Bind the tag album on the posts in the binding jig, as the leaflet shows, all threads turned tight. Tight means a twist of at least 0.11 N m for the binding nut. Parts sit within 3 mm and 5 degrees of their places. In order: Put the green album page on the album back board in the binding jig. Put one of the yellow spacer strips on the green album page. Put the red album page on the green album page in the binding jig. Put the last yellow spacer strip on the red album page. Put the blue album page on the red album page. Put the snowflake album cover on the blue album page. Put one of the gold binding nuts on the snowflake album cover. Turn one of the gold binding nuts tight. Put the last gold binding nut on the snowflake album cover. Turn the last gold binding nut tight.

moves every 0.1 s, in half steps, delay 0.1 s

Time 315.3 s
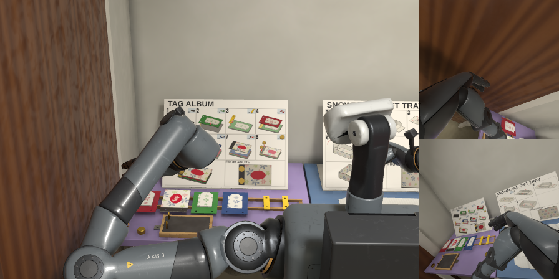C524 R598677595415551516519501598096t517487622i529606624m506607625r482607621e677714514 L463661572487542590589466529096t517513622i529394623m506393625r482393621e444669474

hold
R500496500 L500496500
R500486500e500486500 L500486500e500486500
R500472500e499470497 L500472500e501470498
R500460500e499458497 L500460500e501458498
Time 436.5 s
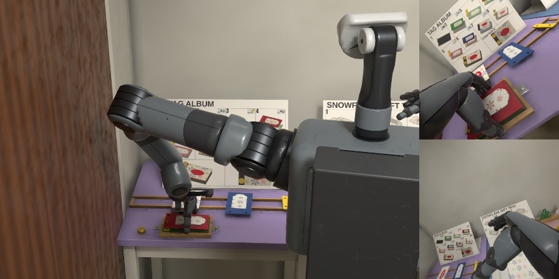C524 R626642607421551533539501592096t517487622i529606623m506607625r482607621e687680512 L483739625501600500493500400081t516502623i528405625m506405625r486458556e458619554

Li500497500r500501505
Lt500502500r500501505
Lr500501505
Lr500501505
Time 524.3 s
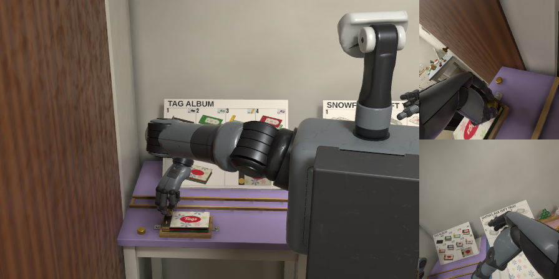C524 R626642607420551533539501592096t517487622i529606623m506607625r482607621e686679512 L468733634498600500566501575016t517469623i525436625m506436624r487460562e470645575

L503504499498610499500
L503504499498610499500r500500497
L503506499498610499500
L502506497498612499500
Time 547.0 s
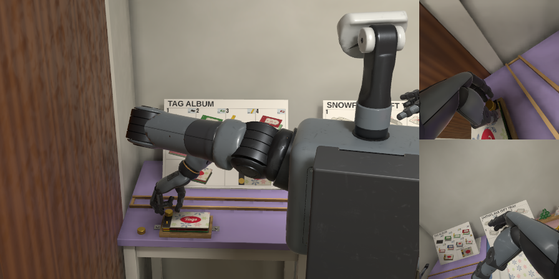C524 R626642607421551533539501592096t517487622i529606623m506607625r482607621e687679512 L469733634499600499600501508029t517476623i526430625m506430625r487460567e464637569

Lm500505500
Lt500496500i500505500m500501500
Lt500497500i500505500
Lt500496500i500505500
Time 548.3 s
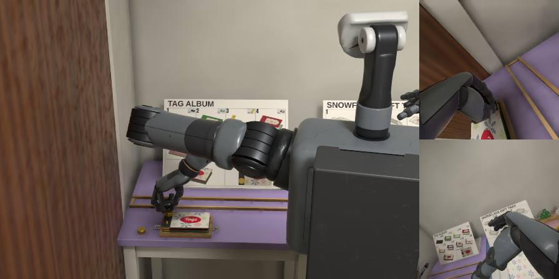C524 R626642607421551533539501592096t517487622i529606623m506607625r482607621e687679511 L468733635499600499600501508004t520461621i524446622m506435624r487460561e464637569

L500500500500500500500
Lt500484493r500499497
hold
hold
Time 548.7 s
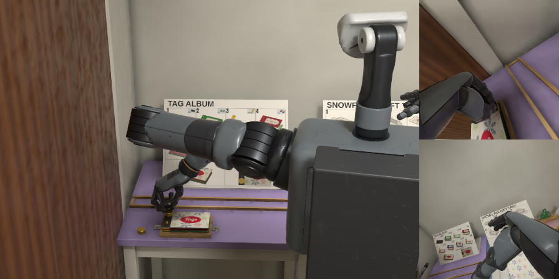C524 R626642607420551533539501592096t517487622i529606623m506607625r482607621e687680512 L468732635498600499600502508003t519461621i524447622m506436623r487459558e464637569

L500500500500500500500r500499499
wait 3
Lr500499499
Lt500487495i500502499m500509497r500499500
Lt499498499i501494501m500503499r500501504
Lt498511502i501486503m500496501r500502508
Lt497514502i501484502m500495501r500501507
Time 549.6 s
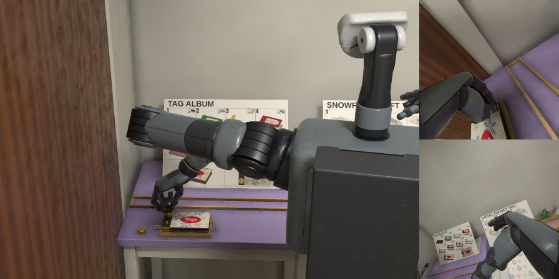C524 R626642607420551533539501592096t517487622i529606623m506607625r482607621e687679512 L468732635498600499600502508006t519462621i525442623m506436623r487459560e464637569

Lt497517503i501489502m500493502r500500506
Lt498510501m500496501r500501503
Lt500503500m500499500r500501502
hold
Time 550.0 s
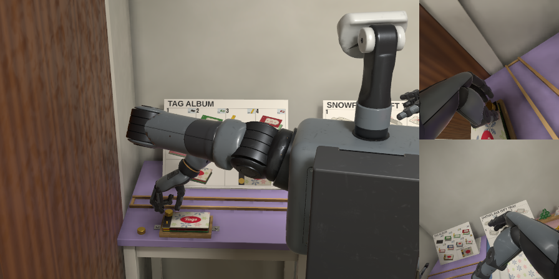C524 R626642607421551533539501592096t517487622i529606623m506607625r482607621e687679512 L468733635498600499600502508029t517476623i526431625m506431624r487460566e464637569

hold
Lt500499500
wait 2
L501502491
L501506484498500499500
L500506486
L499502494
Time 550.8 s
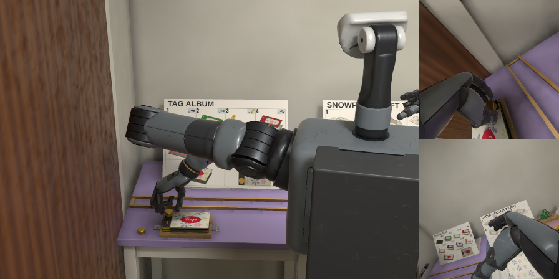C524 R626642607421551533539501592096t517487622i529606623m506607625r482607621e687679512 L469733633499600499600501508028t517476624i526431625m506431624r487460566e464636568

hold
hold
Lt500495500i499506500m500504500
hold
Li499506499m500504500
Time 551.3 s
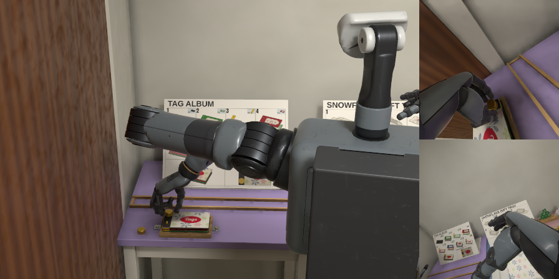C524 R626642607421551533539501592096t517487622i529606623m506607625r482607621e687679512 L468733633499600499600501508022t517472624i525434625m506433624r487460566e464636568

Lt500496500i500501499m500504500
Lt500501500m500504500
Lm500504500
Lt501494498i500504499m500501499
Lt501484495i499508498m500506497r500500498
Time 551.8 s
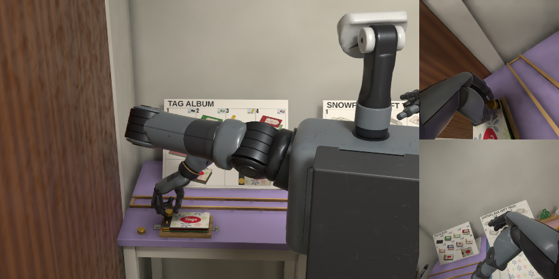C524 R626642607421551533539501592096t517487622i529606623m506607625r482607621e687679512 L468733633499600499600501508020t517472624i525435624m506437625r487460566e464636568

Lt502480494i499510497m500507496r500500497
hold
Lt502483495r500500497
Lm500508497r500500497
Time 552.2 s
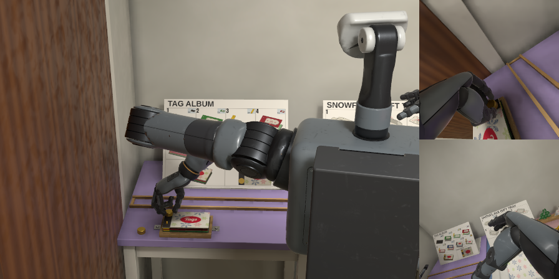C524 R626642607421551533539501592096t517487622i529606623m506607625r482607621e687679512 L468733633499600499600501508017t517469623i525436624m506437624r487460563e464636568

hold
Lr500500497
hold
L501502498500512500500
L501502498501534498500r500499498
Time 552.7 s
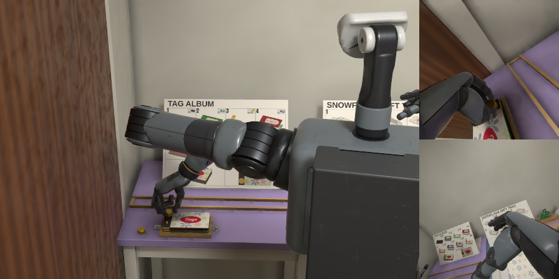C524 R626642607421551533539501592096t517487622i529606623m506607625r482607621e687679512 L468733633499600499600501507017t517469623i525436624m506437624r487460560e463636568

L501502498501550498500
L501502498500556500500
L503502499498556499500t501483495i499511497m500506498r500499498
L503502499498556499500i499512497
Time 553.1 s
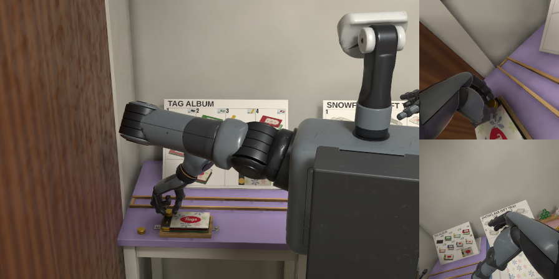C524 R626642607420551533539501592096t517487622i529606623m506607625r482607621e687679512 L468734632499600499596500471016t518469623i525434624m506439623r487459558e460630562

L503502499501544498500t500480493i499514496m500506497r500499499
L504502501501522498500t502478492i499517495m500507497
hold
Lt502478492i498519494m500506498
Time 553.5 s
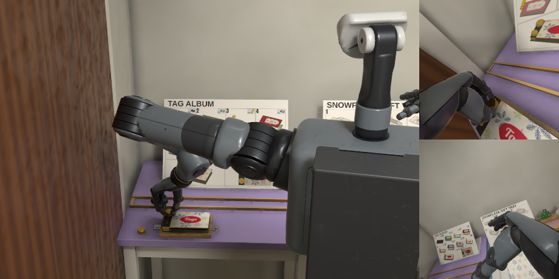C524 R626642607420551533539501592096t517487622i529606623m506607625r482607621e687679512 L468734632500600499585499448014t517467623i525433625m506441622r486458557e459627559

hold
R502500501 L506500502500512500500
L506502502501534498500
L506502502499550497500
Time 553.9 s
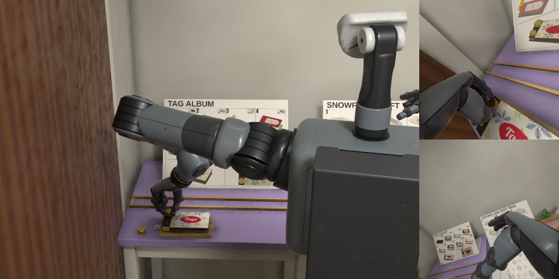C524 R626642607421551533539501592096t517487622i529606623m506607625r482607621e687679512 L468734632499600498582500442014t517467623i525433625m506440623r486458557e458626558

L506502499499556497500
L506502499499558497500
L508502498499558497500
L510502500501544498500t504480493i498521493m500503499
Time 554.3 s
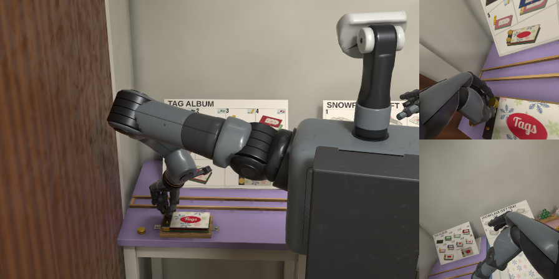C524 R626642607421551533539501592096t517487622i529606623m506607625r482607621e687679512 L467734631500600498552498414011t514465622i525432625m506443622r486458557e457621553

L512502501502522497500
L513502502t506483494m500500501
hold
hold
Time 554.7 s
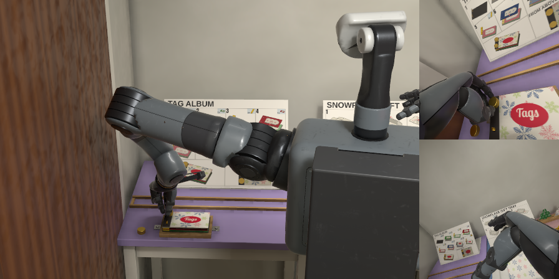C524 R626642607421551533539501592096t517487622i529606623m506607625r482607621e687679512 L467734631500600499539499408010t515464622i525431626m506444622r486458557e457620553

L514500500t503491497i499512497
Lt499500500i500501500m500500499
Lt500501500i500499500m500499499
L513500502t500502500i500499500m500498500
L512500503498500499500t500502500i500499499m500498500
L512500503t500503500i500499499m500497500
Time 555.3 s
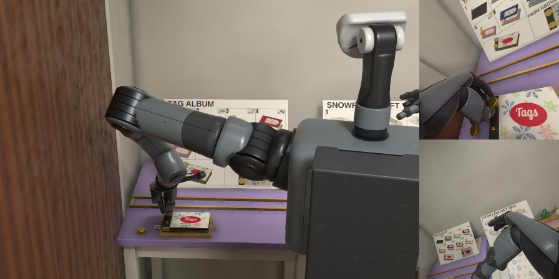C524 R626642607421551533539501592096t517487622i529606623m506607625r482607621e687679512 L467734631500600498539499408014t514465622i526428626m506443622r486458557e457619553

Lt501510501i501495499m500487502r500501504
Lt502511501m500484502r500502506
Li500497499m500482503r500502507
Lt501505501i500502500m500487502r500501505
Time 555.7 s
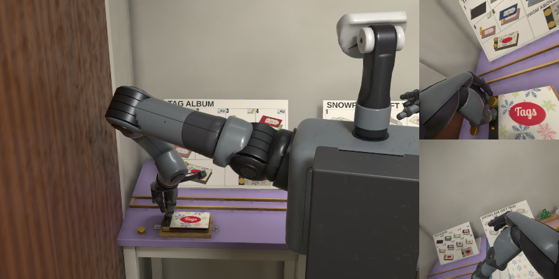C524 R626642607421551534539501592096t517487622i529606623m506607625r482607621e687679511 L469733631500600498538498408032t516475623i526424625m506430623r487459561e457620553

Li500504500m500495502r500500504
R497500501 Lm500503500r500500503
L497500498t501501500m500506500
R498500499 Li500501500
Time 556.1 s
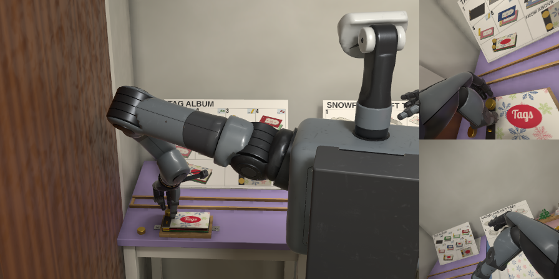C524 R626642607421551534539501592096t517487622i529606623m506607625r482607621e687679512 L469734631501600498538498408036t516478624i526427625m506424625r487460566e457620553

R500500500
L498490499500498500500t500503500i500498500m500498500
L495472497500496500500
R501500498 L490468493504484501500
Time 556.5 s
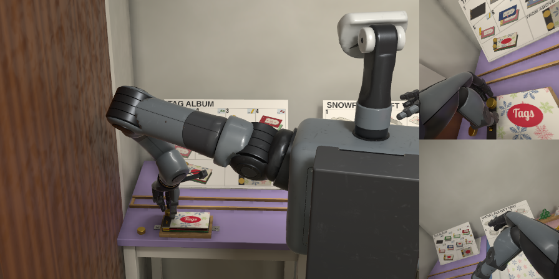C524 R626642608421551533539501592096t517487622i529606623m506607625r482607621e687679512 L469732631501600498539498408037t517480624i526427625m506426625r487460567e457618552

L482478488511462505500
L478488483520446509500
L476488481529436510500
L478488483536430508500
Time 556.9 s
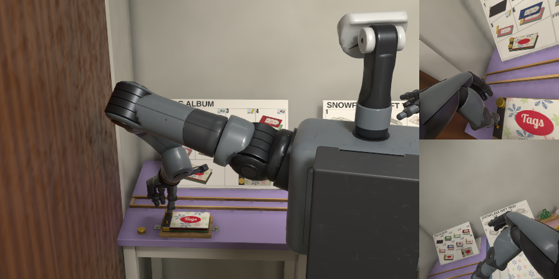C524 R626642607420551533539501592096t517487622i529606623m506607625r482607621e687679512 L464727628496600509565509425040t517481624i526425625m506425625r487460567e457617551

L480488484537430506500
L481492485533428501500
L480496486527426492500
L479500488517426485500
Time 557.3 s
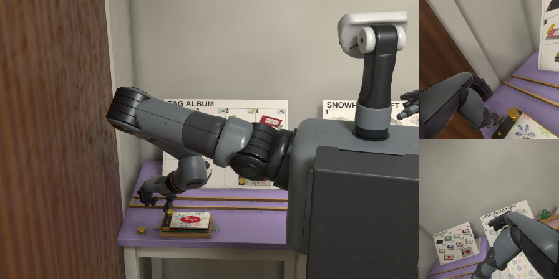C524 R626642607421551533539501592096t517487622i529606623m506607625r482607621e687679512 L460725626484595529593524472040t517481624i526425625m506425625r487460567e457622554

L478502490507426478500
L478508490496426473500
L476510493487428469500
L476512493481430468500e509524523
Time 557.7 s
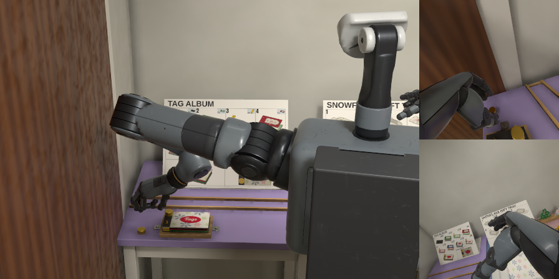C524 R626642607421551533539501592096t517487622i529606623m506607625r482607621e687679512 L455726623485596522596509527040t517481624i526425625m506425625r487460567e458627558

L476516493478430468500e513534531
L477520494479436474500
L482524495484446482500
L489526498490462490500
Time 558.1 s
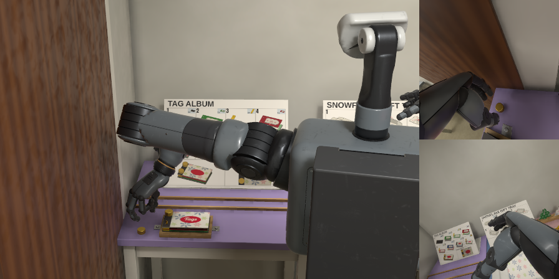C524 R626643608421551533539501592096t517487622i529606623m506607625r482607621e687680512 L450730621498600503572499570040t517481624i526425625m506425625r487460567e461636565

L497530498495482497500
L498524499500494500500
hold
hold
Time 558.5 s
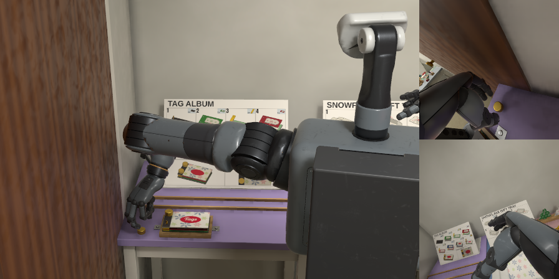C524 R626643608421551533539501592096t517487622i529606623m506607625r482607621e687680512 L449735621501600500562500579040t517481624i526425625m506425625r487460567e463641567

L500500500
hold
L498504499t500497500i500501500m500501500
L496512499t501493499i500503499m500503499r500500498
L494520501t500498500i500501500m500501500r500500501
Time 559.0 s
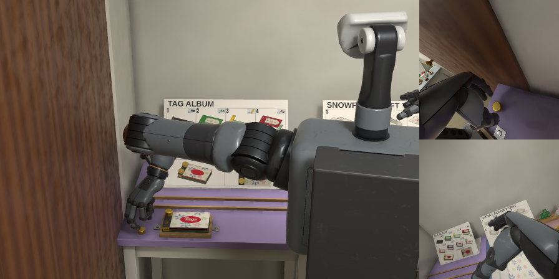C524 R626643608421551533539501592096t517487622i529606623m506607625r482607621e687680512 L449736621501600500562500579038t517480624i526426625m506425625r487460567e463641567

L496520502t500501500i500501500m500501500r500500501
L496520502r500500501
L497518501
L500516500
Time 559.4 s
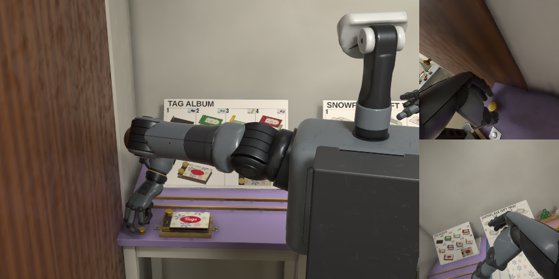C524 R626643608421551533539501592096t517487622i529606623m506607625r482607621e687680512 L448740621501600500562500579036t517479623i526427625m506427625r487460567e465644568

L500512500
L500508500
hold
hold
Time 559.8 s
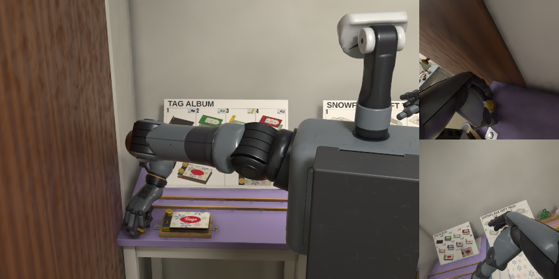C524 R626642607420551533539501592096t517487622i529606623m506607625r482607621e687680512 L448742621501600500562500579036t517480623i526427624m506427625r487460567e465645569

hold
L502500501t500494500i500505500m500505500
L502498501t500489500i499510500m500511500
Lt500488500i499512500m500512500
Lt500495500i500505500m500505500
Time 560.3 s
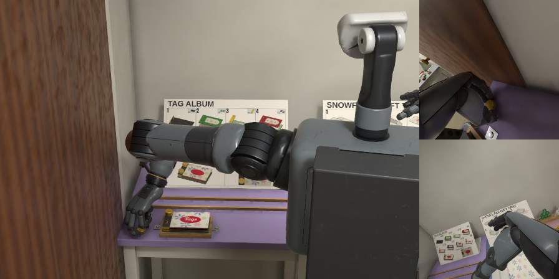C524 R626643608421551533539501592096t517487622i529606623m506607625r482607621e687680512 L448742621501600500562500579020t517472624i525435625m506435625r487460567e465645569

Lt500497499m500501499r500500499
Lt501493498i500501499m500502498r500500497
Lt501491497i500502499m500503498
Li500503499r500500497
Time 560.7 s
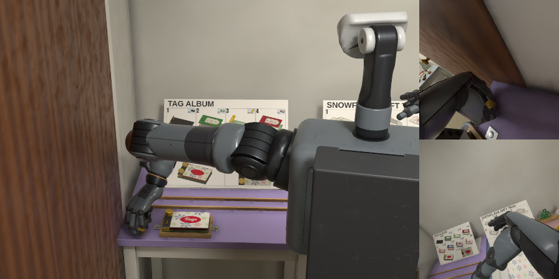C524 R626642608421551533539501592096t517487622i529606623m506607625r482607621e687680512 L448742621501600500562500579018t517470623i525436624m506435624r487460564e465645569

L500496500t501489497i500506498m500507498r500500497
L500480500t501489497i499507498m500508497r500500497
L500460500500496500500r500500497
L503448495499484502500t501488497r500500497
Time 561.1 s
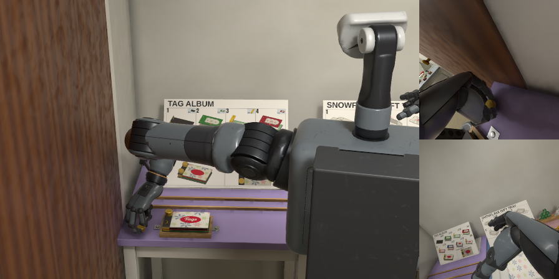C524 R626643608421551533539501592096t517487622i529606623m506607625r482607621e687680512 L448738622501600500561500579017t517469623i525437624m506436624r487460561e464643568

L512444489499470502500m500507498
L525458474500458500500r500499497
L539478461500452500500
L542492456500448500500
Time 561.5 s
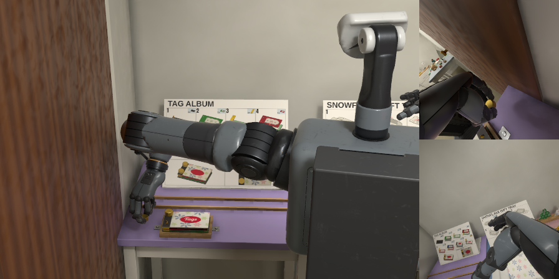C524 R626643608420551533539501592096t517487622i529606623m506607625r482607621e687680512 L453729616499600500537500593017t517469623i525437624m506436624r487459558e462638565

L541498458500446500500
L544500460500446500500t500488497r500499499
L546500471500446500500
L538502504500446500500
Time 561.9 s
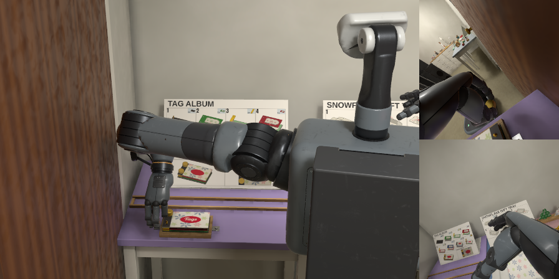C524 R626642607420551533539501592096t517487622i529606623m506607625r482607621e687680512 L462728608498600501498499600017t517470623i525437624m506436625r487458557e459637561

L527502538500448500500
L518500556500458500500
L509502554500468500500
L503510538501482498500
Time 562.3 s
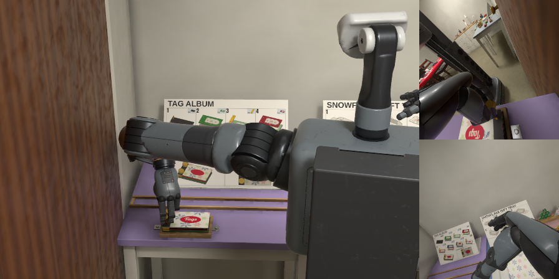C524 R626643608421551533539501592096t517487622i529606623m506607625r482607621e687680512 L466729618497600499466499594017t516470623i525437624m506436625r486458556e463644567

L501516520
L500510507
hold
L500500500
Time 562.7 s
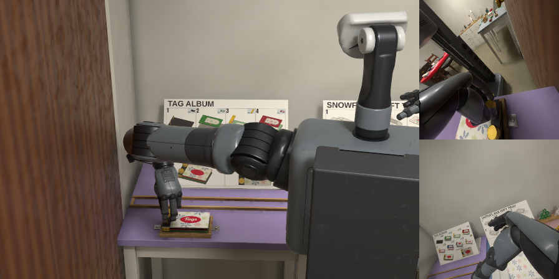C524 R626642608421551533539501592096t517487622i529606623m506607625r482607621e687680512 L467731621498600500464499593017t516470623i525437624m506436625r486458556e466647569

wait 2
L499502497499498502500
L499504494
L499506497500500500500
L500506500
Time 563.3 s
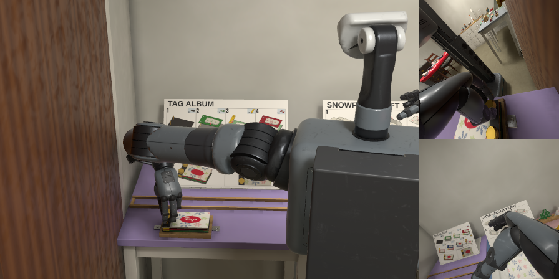C524 R626642608421551533539501592096t517487622i529606623m506607625r482607621e687680512 L466732620497600500463499593017t516470623i525437624m506436625r486458556e465647569

L500506500
L500506500
L500506500
L500504500
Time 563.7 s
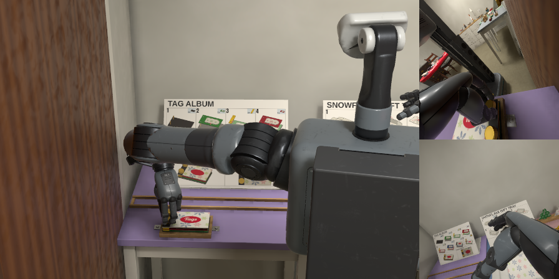C524 R626643608421551533539501592096t517487622i529606623m506607625r482607621e687680512 L466733620497600500463499593017t516470623i525437624m506436625r486458556e466648569

hold
hold
L498502499
L498504499
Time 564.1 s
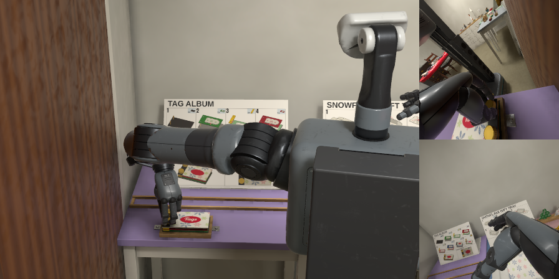C524 R626642608421551533539501592096t517487622i529606623m506607625r482607621e687680512 L466733620497600500463499593017t516470623i525437624m506436625r486458556e466648569

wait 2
L500500500i500504499m500507497r500499500
L500500500500504500500
L500500500500514500500
L502500501500528500500
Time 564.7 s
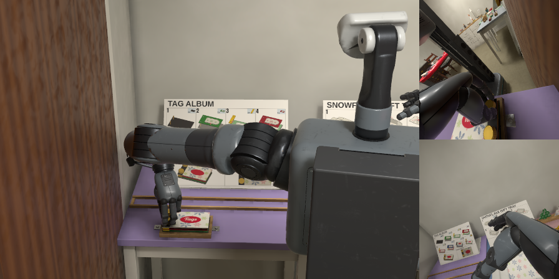C524 R626643607421551533539501592096t517487622i529606623m506607625r482607621e687680512 L466734620497600500465499594017t516470623i525437624m506436624r486457556e466648569

L502500501499552502500t501489497i500504499m500506498
L502500501497576501500
L503500502497594501500
L503500502497604501500t501490497
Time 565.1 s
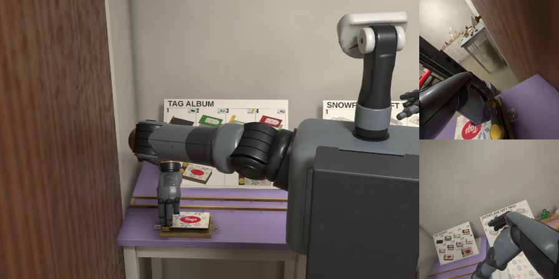C524 R626643608421551533539501592096t517487622i529606623m506607625r482607621e687680512 L466734621498600500509500600017t517470623i525437624m506436624r486457556e467645571

L503500502497610501500
L504500501497612501500i500504499
L504500501497610501500t500490497
L503500499497610501500
